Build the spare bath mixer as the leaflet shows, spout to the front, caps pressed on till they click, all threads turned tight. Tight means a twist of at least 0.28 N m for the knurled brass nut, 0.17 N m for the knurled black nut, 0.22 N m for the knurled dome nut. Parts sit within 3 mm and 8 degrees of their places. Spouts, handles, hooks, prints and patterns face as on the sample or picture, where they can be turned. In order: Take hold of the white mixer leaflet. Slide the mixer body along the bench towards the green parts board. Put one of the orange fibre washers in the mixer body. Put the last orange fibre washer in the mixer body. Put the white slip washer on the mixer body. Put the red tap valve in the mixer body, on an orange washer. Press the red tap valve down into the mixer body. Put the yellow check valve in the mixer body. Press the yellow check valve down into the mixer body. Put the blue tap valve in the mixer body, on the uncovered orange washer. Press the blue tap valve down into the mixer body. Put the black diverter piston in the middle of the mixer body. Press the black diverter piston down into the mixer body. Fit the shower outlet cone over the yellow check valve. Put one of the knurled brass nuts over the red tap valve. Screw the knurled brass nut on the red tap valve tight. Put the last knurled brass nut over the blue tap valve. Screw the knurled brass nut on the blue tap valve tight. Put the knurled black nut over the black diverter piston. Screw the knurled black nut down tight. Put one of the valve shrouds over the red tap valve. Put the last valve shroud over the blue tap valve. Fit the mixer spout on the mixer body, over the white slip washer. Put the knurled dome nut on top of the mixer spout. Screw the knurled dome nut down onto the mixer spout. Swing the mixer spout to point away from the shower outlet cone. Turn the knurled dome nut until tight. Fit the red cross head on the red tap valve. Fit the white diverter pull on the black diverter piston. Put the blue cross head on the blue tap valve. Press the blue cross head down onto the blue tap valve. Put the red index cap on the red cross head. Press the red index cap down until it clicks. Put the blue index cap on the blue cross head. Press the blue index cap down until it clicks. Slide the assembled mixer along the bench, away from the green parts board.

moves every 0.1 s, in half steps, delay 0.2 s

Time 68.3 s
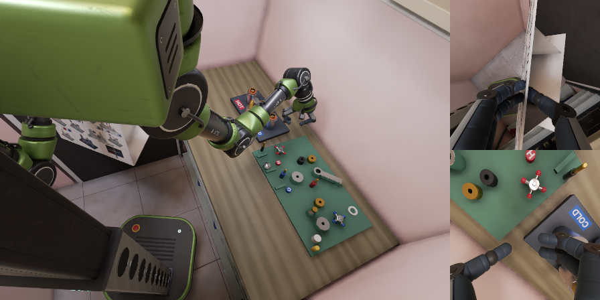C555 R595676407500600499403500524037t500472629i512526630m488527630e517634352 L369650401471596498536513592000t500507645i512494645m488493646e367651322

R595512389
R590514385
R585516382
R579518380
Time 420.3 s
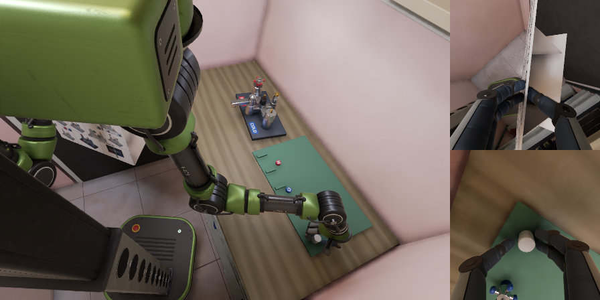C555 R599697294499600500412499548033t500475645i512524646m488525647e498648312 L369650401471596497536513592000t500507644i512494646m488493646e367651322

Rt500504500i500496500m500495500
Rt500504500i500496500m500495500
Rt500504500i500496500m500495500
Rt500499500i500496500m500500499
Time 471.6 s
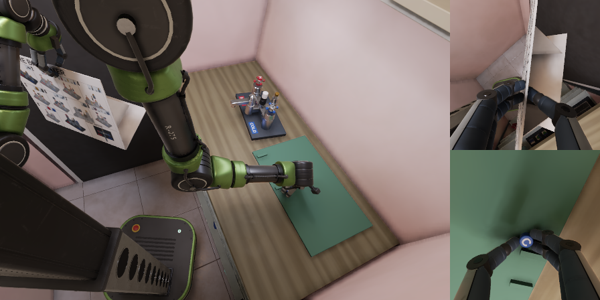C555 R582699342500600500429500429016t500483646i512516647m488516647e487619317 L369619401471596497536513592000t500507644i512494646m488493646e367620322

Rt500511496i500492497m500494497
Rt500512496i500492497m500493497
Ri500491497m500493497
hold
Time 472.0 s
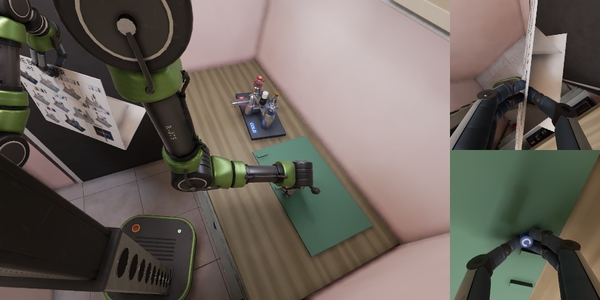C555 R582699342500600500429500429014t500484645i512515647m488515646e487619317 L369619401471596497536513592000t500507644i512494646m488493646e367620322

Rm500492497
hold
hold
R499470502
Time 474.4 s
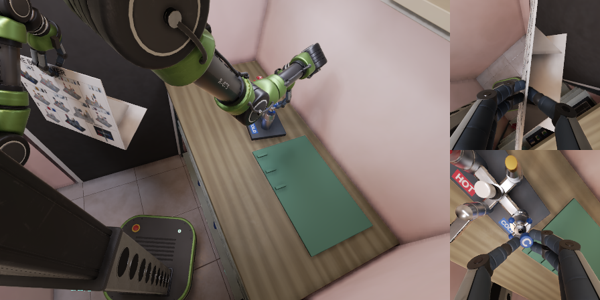C555 R565658424503600498594497467013t500485645i512515647m488515646e519599357 L369619401471596497536513592000t500507644i512494646m488493646e367620322

hold
hold
hold
hold
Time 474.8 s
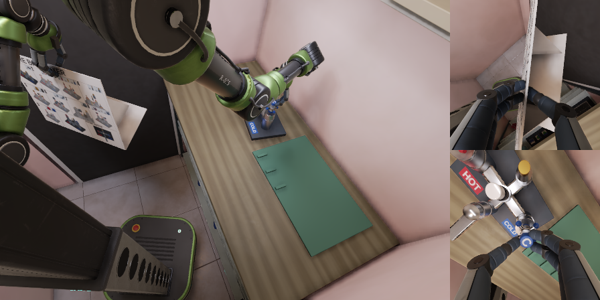C555 R564658426502600498596498471013t500485645i512515647m488515646e520597359 L369619401471596498536513592000t500507644i512494646m488493646e367620322

hold
R498498499
hold
R498496499
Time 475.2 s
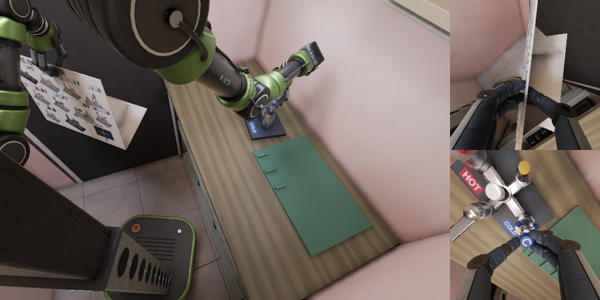C555 R564658426502600498596498471013t500485645i512515647m488515646e520597359 L369619401471596497536513592000t500507644i512494646m488493646e367620322

R498496499
hold
hold
hold
hold
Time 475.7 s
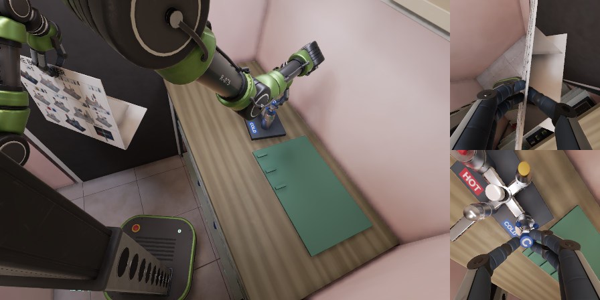C555 R564658426502600498596498471013t500485645i512515647m488515646e520597360 L369619401471596497536513592000t500507644i512494646m488493646e367620322

hold
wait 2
R497500498496498495500
R497502498491496491500
R496506499491496489500
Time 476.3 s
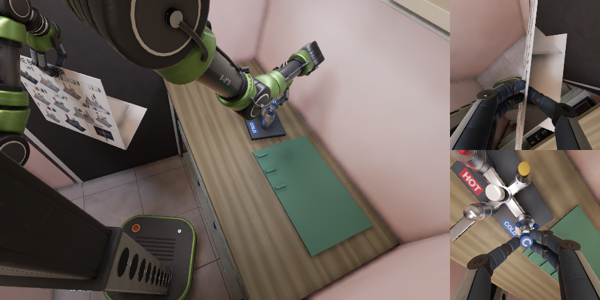C555 R564658426502600498596498471013t500485645i512515647m488515646e520597360 L369619401471596497536513592000t500507644i512494646m488493646e367620322

R496508499
R497514498496498495500
R497516498
hold
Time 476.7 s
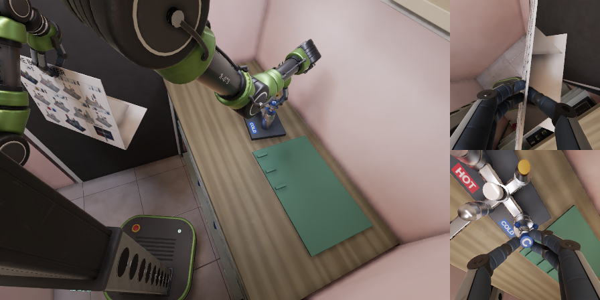C555 R564659426507600494596492473013t500485645i512515647m488515646e519597361 L369619401471596497536513592000t500507644i512494646m488493646e367620322

hold
hold
hold
R498506499t500517493i500485495m500486495
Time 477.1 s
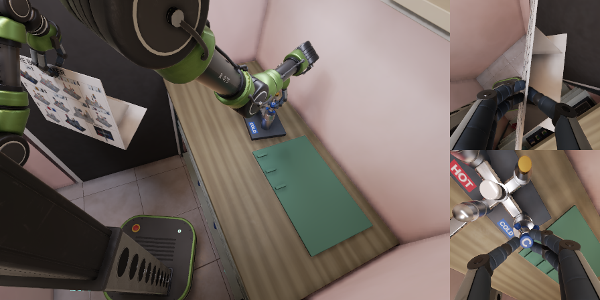C555 R564661426508599493596491474013t500485645i512515647m488515646e519596361 L369619401471596498536513592000t500507644i512494646m488493646e367620322

R500510497t500526486i500478490m500479491
R500514497t500527485i500477489m500478490
R498518496i500477489m500477489
hold
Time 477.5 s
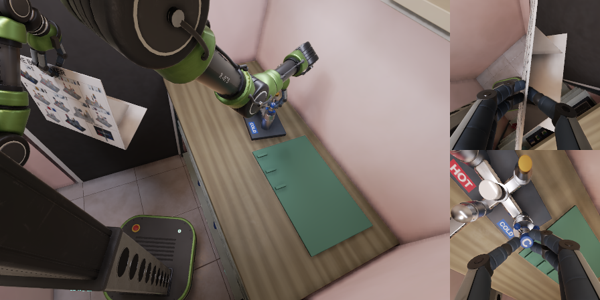C555 R564662426508599493596491474012t500486644i512514647m488515646e519596361 L369619401471596497536513592000t500507644i512494646m488493646e367620322

R501516496t500525487i500476489
Li500523486
hold
hold
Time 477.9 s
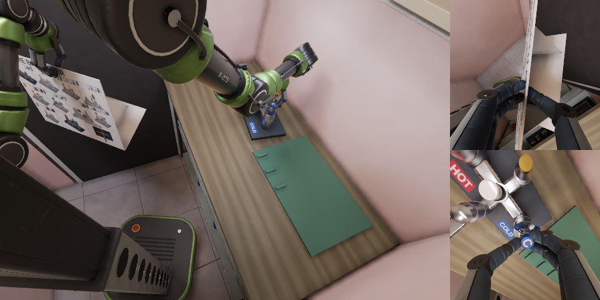C555 R564662427508599494596490474011t500487644i512515646m488515646e519596362 L369619401471596498536513592000t500507644i512494646m488493646e367620322

R498508496t500519491i500482492m500482493
R497504498500500500500t500507498i500494498m500494498
R497502498t500499500i500501500m500501500
Rt500498500i500501500m500502500
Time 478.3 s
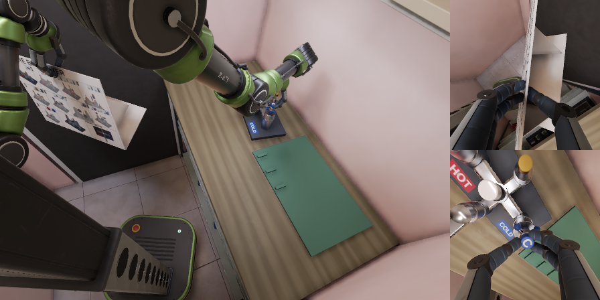C555 R564662427508599494596490474011t500487644i512515646m488515646e519596362 L369619401471596498536513592000t500507644i512494646m488493646e367620322

Rt500497500i500502500m500502500
Rt500496500i500503500m500503500
Rt500494501i500506500m500505500
Rt500494501i500504500
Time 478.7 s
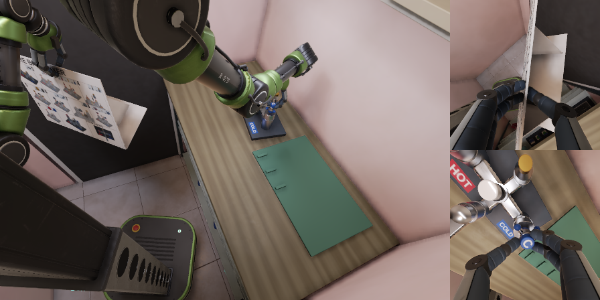C555 R564663427508599494596490474017t500484644i512518647m488518646e519596361 L369619401471596497536513592000t500507644i512494646m488493646e367620322

Rt500496501m500502500
R500494497502500501500
R500476497507500507500
R502458497511500513500
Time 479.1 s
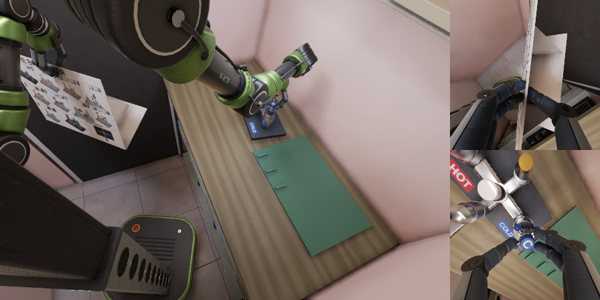C555 R564663427508599494596490474028t500478645i512522647m488523646e519596361 L369619401471596497536513592000t500507644i512494646m488493646e367620322

R510454490512500514500
R519464484509500511500t500497500i500503499m500502500
R518478486
Ri500502500
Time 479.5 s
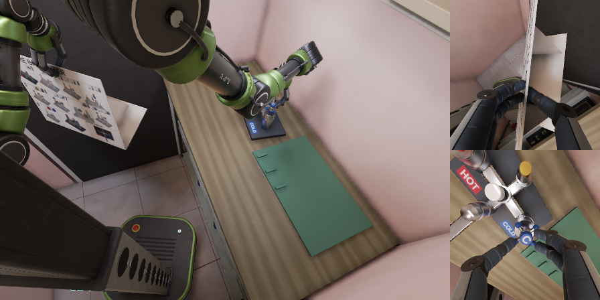C555 R565658426503600498596497474028t500477645i512522647m488523646e520596360 L369619401471596497536513592000t500507644i512494646m488493646e367620322

hold
hold
R497498498
hold
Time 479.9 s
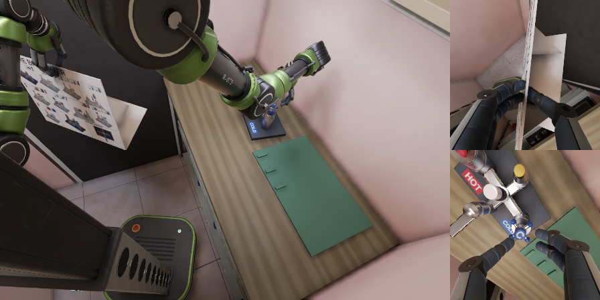C555 R567656425500600500596500474033t500474645i512525647m488524646e522595359 L369619401471596497536513592000t500507644i512494646m488493646e367620322

hold
hold
hold
R510496493t500504500i500495500m500496500
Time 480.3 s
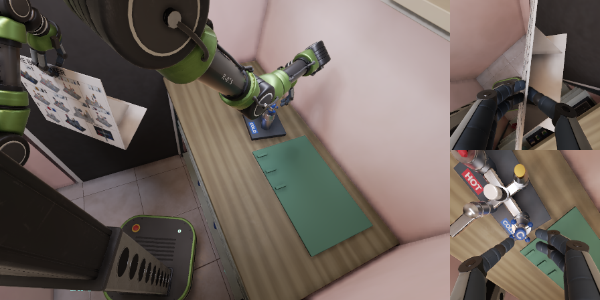C555 R567656425500600500596500474033t500474645i512525647m488524646e522595359 L369619401471596497536513592000t500507644i512494646m488493646e367620322

R521494491
R521496491t500504500i500495500m500496500
R514500495
R504510495t500511496i500491497m500492497
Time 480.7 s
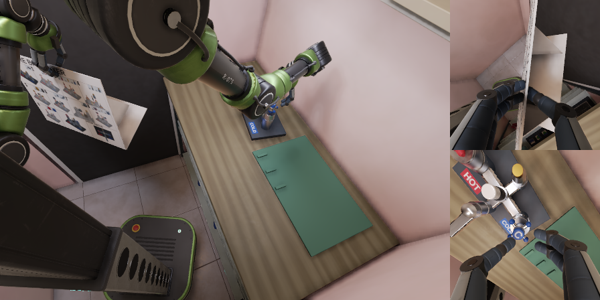C555 R568656424500600500596500474028t500477645i512522647m488522646e523595359 L369619401471596497536513592000t500507644i512494646m488493646e367620322

R500514497t500503499i500497499m500498499
R497518498t500509497i500493498m500493498
R497520498t500496503i500504502m500502502
R496518499m500503502
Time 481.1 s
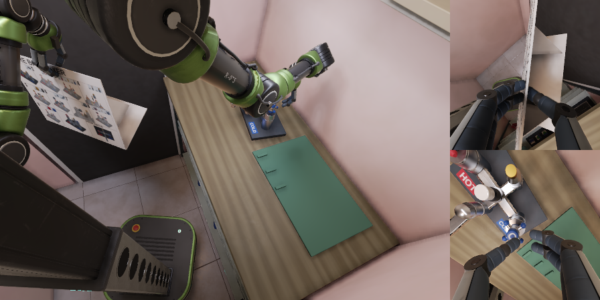C555 R570657424500600500596500474014t500484643i512515645m488516645e524593360 L369619401471596497536513592000t500507644i512494646m488493646e367620322

R495518496t500494502
R494524498t500494502i500502500
R494526498t500492503
R494526498t500490504
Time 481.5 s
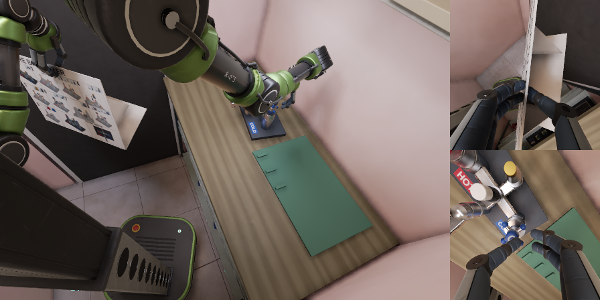C555 R570659424500600501596500474015t500486644i512518647m488518646e525593360 L369619401471596498536513592000t500507644i512494646m488493646e367620322

Rt500488505
Rt500486505
Rt500484506
Rt500482506
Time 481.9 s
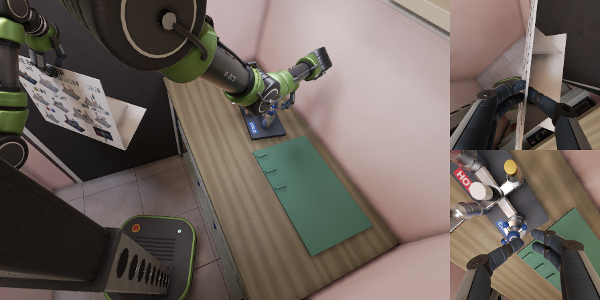C555 R570660424500600501596500474013t500488642i512519646m488519647e525592361 L369619401471596498536513592000t500507644i512494646m488493646e367620322

Rt500480506
Rt500479507
R493524500t500478507
R493512500t500477507
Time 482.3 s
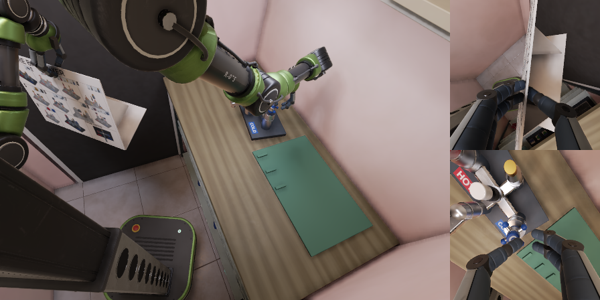C555 R570660424500600501596500474014t500487642i512519646m488519647e525592361 L369619401471596498536513592000t500507644i512494646m488493646e367620322

R494490498t500476507
R494472495501500498500t500467504i500507500m500507500
R491458491508502496500t500469502
R488452482521504491500t500490499i500506500m500506500
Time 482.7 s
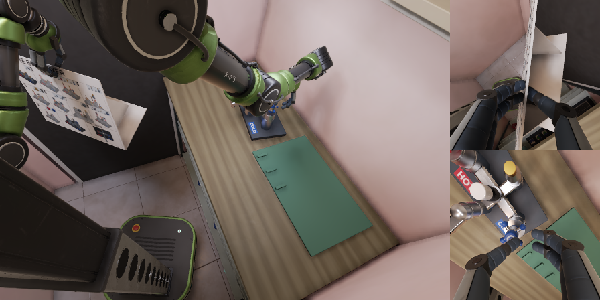C555 R570658424500600501597501474027t500475648i512519646m488519647e525593360 L369619401471596498536513592000t500507644i512494646m488493646e367620322

R482460467538506488500t500512498
R476476458552506483500t500518498
R474486457558508481500t500514498
R475492460562508478500
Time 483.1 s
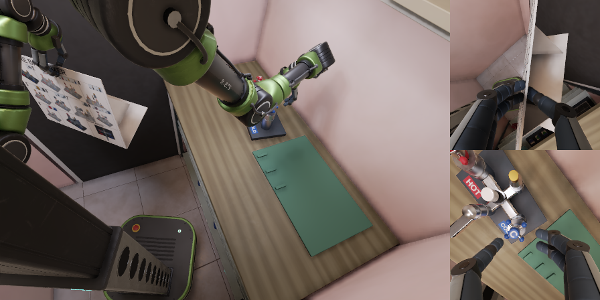C555 R569653423503599510596500472050t500458648i512526647m488526647e519600354 L369619402471596497536513592000t500507644i512494646m488493646e367620322

R474494464562508478500t500503499
R474496464562508478500
R474496464562508478500
R476496465557508479500
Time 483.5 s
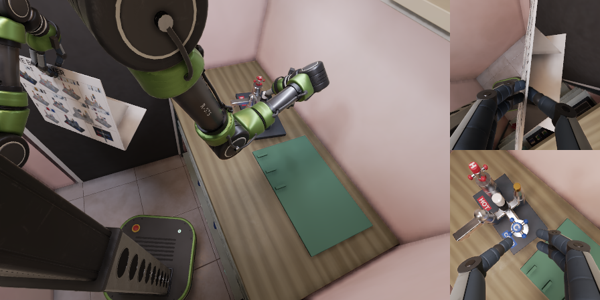C555 R566651417515589542595499468037t500472646i512526647m488526647e505613336 L369619401471596498536513592000t500507644i512494646m488493646e367620322

R479494468549508483500
R485494477534506487500
hold
hold
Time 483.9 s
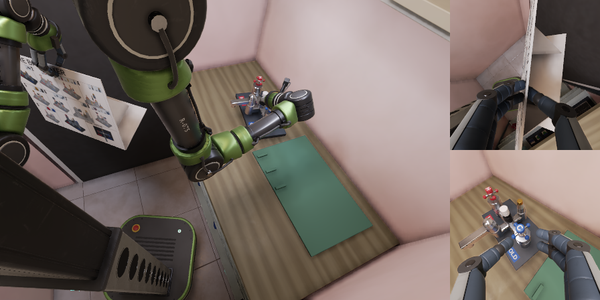C555 R562650412527569568593499463036t500473645i512526647m488526647e490619323 L369619401471596497536513592000t500507644i512494646m488493646e367620322

R500500497503500500500
R500500497
hold
hold
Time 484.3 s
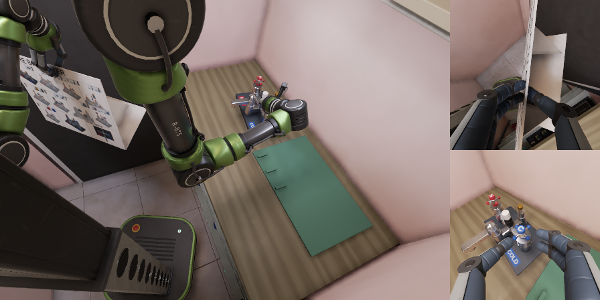C555 R561649411530562572593500462036t500473645i512526647m488526647e486619320 L369619401471596497536513592000t500507644i512494646m488493646e367620322

R498504496e500506500 L498504496e500506503
R498516499e500518500 L500514497e500518503
R498532499e502534501 L498530499e500534503
R500548500e500546500 L498544499e500546503
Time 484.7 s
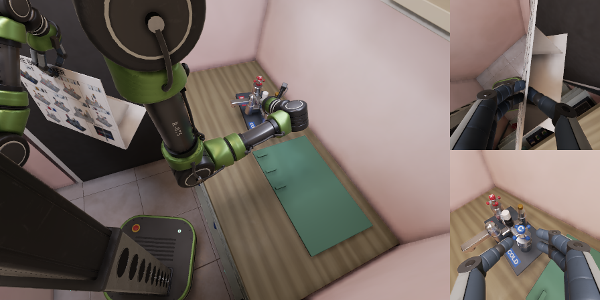C555 R561650410530562573593500462036t500473645i512526647m488526647e486619320 L369619401471596498536513592000t500507644i512494646m488493646e367620322

R498560499e500552500 L498558499e498554496
R500564497e500554500 L500564497e499554492
R500560497e500554500 L500560497e499554494
R500554497e500554500 L498554496e500554497
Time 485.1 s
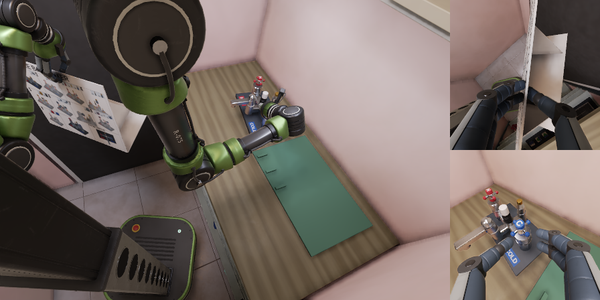C555 R561657411530562573593500462036t500473645i512526647m488526647e486626320 L369626401471596497536513592000t500507644i512494646m488493646e367626322

R498552499e500554500 L498552496e502554501
R498552499e500554500 L500552497e500554503
R498550499e500554500 L500550497e501554506
R500554497e500554500 L500552497e500554503
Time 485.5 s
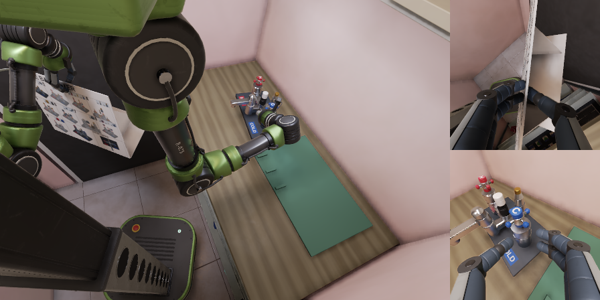C555 R561667411530562573593500462036t500473645i512526647m488526647e486635320 L369636401471596498536513592000t500507644i512494646m488493646e367635321

R500552497e500554500 L500550497e500554503
R498552496e500554500 L500550497e500554503
R497550498e500554500 L498550499e500554503
R497552498e500554500 L498550499e500554503
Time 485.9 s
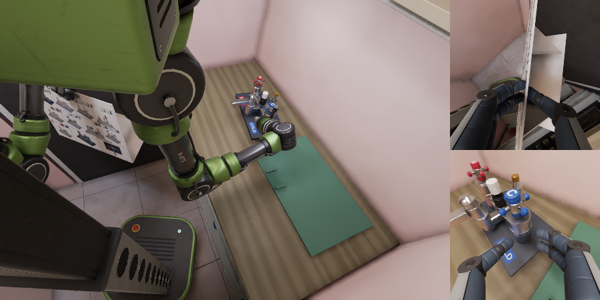C555 R561676411530562573593500462036t500473645i512526647m488526647e486644320 L369645401471596497536513592000t500507644i512494646m488493646e367644321

R498550499e500554500 L498550499e502554504
R500548497e500554500 L500546497e501554506
R500540497e502554501 L500538497e502554511
R500528497e502542501 L500526497e503542512
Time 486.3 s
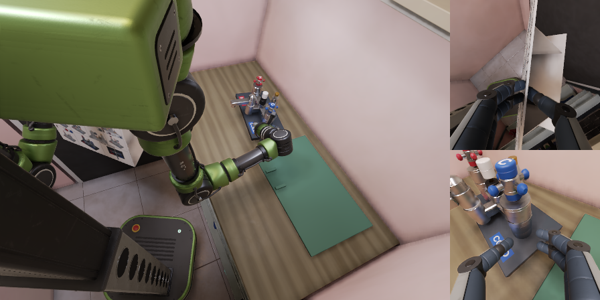C555 R561685411530562573593500462036t500473645i512526647m488526647e486653320 L369654401471596498536513592000t500507644i512494646m488493646e367653321

hold
hold
hold
R501500508
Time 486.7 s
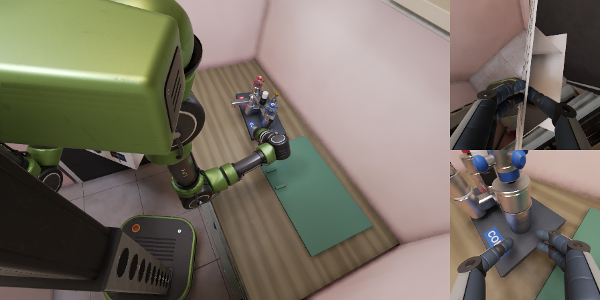C555 R561691410530562573593500462036t500473645i512526647m488526647e486660320 L369660401471596497536513592000t500507644i512494646m488493646e367661322

R505500521
R507500532
R507502535
R504502532
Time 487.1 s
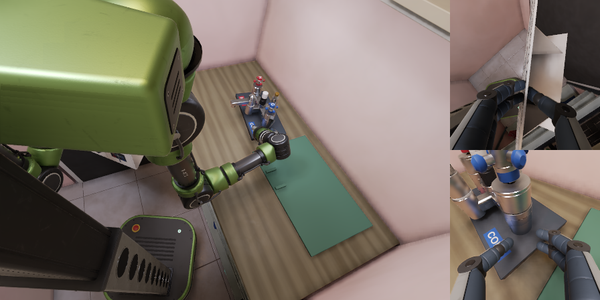C555 R562691413530562573593500462036t500473645i512526647m488526647e487660322 L369660401471596498536513592000t500507644i512494646m488493646e367661322

R503500530
R502498528501498498500
R502498528
R501498536
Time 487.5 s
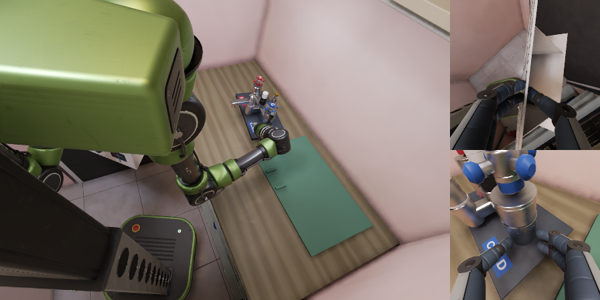C555 R563691418530562573593500462036t500473645i512526647m488526647e490659324 L369660401471596497536513592000t500507644i512494646m488493646e367661322

R502498546500496500500i500497500 L498498499
R500498554t500504499i500494499m500497499
R499498563500494500500t500512497i500487497m500489497
R497498566501494498500t500521494i500479495m500479495
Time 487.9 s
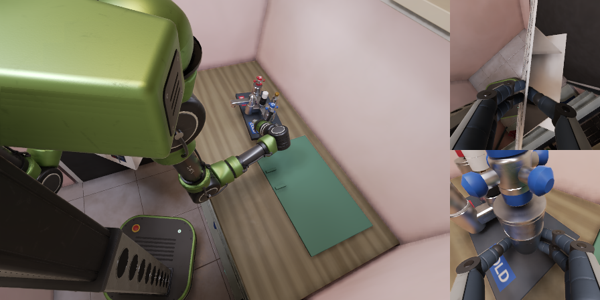C555 R563691422529562573593500463044t500470646i512533647m488529647e492659326 L369660401471596498536513592000t500507644i512494646m488493646e367661322

R498498565501494498500t500531488i500471491m500471491
R497498562501494498500t500533486i500470490m500470490
R498498560502494501500t500532487
R497498562502494501500t500531488
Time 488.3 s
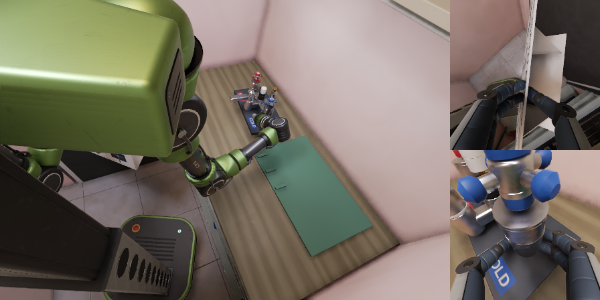C555 R563691433527562574594500466043t500471645i512533647m488529647e497657331 L369660401471596497536513592000t500507644i512494646m488493646e367661322

R499498563502494501500i500470491
R498498565
R499498563501496498500
R497498562500494500500
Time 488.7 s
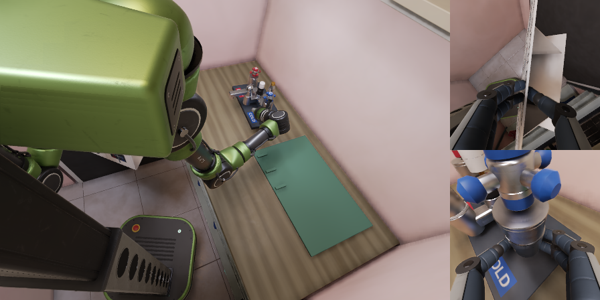C555 R563691444525562575595500469043t500471645i512533647m488530646e503654339 L369660401471596498536513592000t500507644i512494646m488493646e367661322

R499498563
R499498563502494501500
R498498565
R497498562503496500500
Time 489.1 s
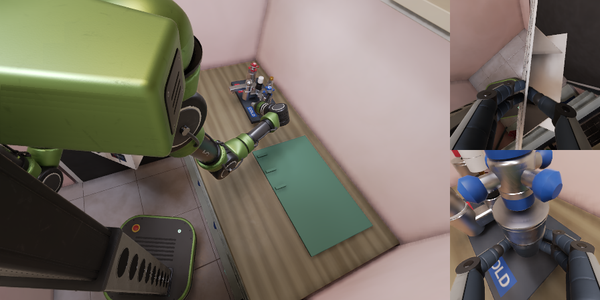C555 R563691452523562575596500471043t500471645i512533647m488530646e506651344 L369660401471596498536513592000t500507644i512494646m488493646e367661322

R497498559500496500500
R497498555500496500500
R498498548500496500500
R497498532
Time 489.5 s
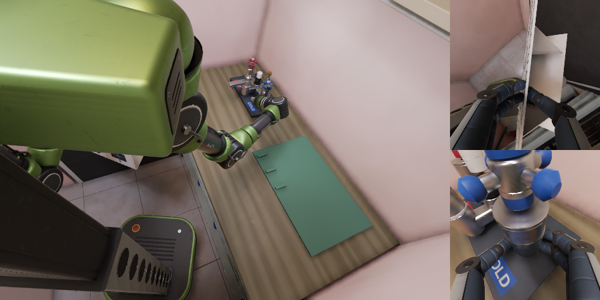C555 R563691462521562576596500474043t500471645i512533647m488529646e510647352 L369660401471596498536513592000t500507644i512494646m488493646e367661322

R497498518
hold
hold
hold
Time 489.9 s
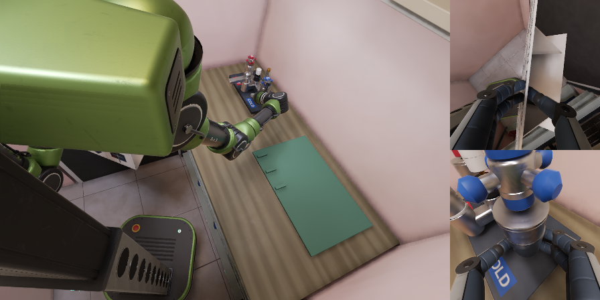C555 R563691468520562576597499475043t500471645i512533647m488529646e513643357 L369660401471596497536513592000t500507644i512494646m488493646e367661322

R498498506
R498498513
R498498526
R498498538
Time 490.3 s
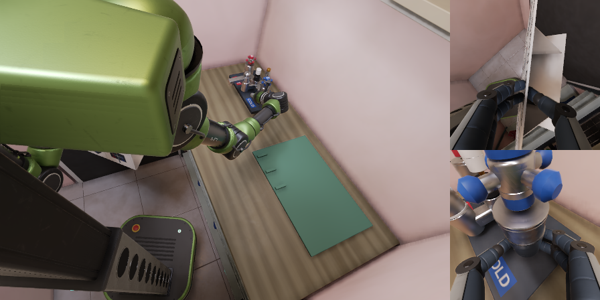C555 R563691468520562576597499475043t500471645i512533647m488529646e513643357 L369660401471596498536513592000t500507644i512494646m488493646e367661322

R498498550
R496498556500500500500
R496498556
R497498552
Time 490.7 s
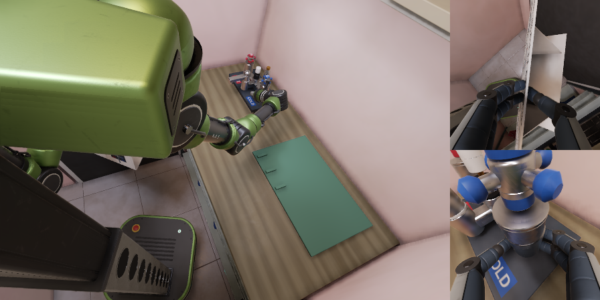C555 R563691473519562576597499476043t500471645i512533647m488530647e515640361 L369660401471596498536513592000t500507644i512494646m488493646e367661322

R496498546
R496498539
R496498529
R499498519
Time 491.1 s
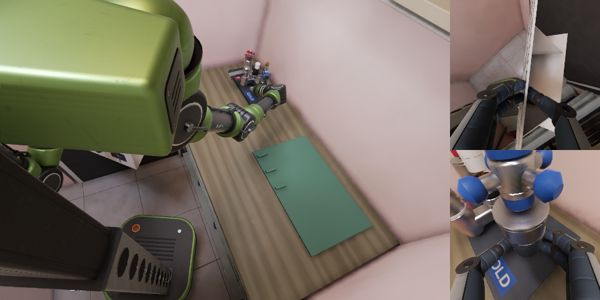C555 R563691482519562576597499476043t500471645i512533647m488529647e518632369 L369660401471596498536513592000t500507644i512494646m488493646e367661322

R497500510
hold
hold
hold
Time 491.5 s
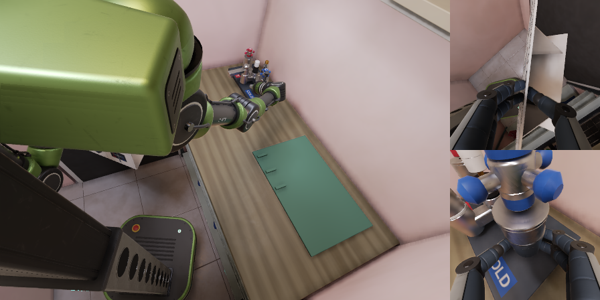C555 R563691485519562576597499476043t500471645i512533647m488529647e520626374 L369660401471596498536513592000t500507644i512494646m488493646e367661322

R498500499t500523493i500477494m500478494
R498500496t500508498i500492499m500492499 L502496501
R497500483500500500500t500499500i500501500m500501500 L517484517500506500500
R493500465t500498500i500502500m500502500 L538468537500512500500
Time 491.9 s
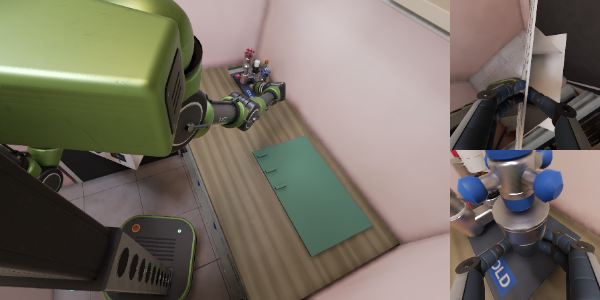C555 R563691486519562576597499476043t500471645i512533647m488530647e521626374 L369660401471596498536513592000t500507644i512494646m488493646e367661322

R488494437t500498500i500503500m500503500 L557452554500518500500
R486484416t500496500i500504500m500505500 L570444560500520500500
R489474406501502496500t500490500i500508499m500510500 L578440559500522500500
R493466407501502491500i500505499m500508500 L584440558500522500500
